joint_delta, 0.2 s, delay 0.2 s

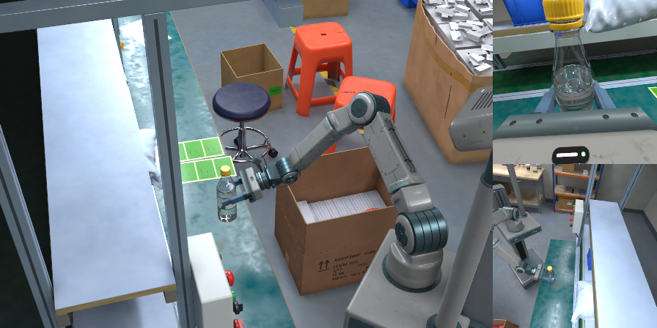R joints 46 62 36 103 96 38 15, 693 -22 974, 71 64 -30, 67 -74 0, 58. Torso joints 609. Camera -117 1248 2412, 37 -66 -65, -87 -49 0

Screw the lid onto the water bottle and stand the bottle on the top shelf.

R520348569572529466582495
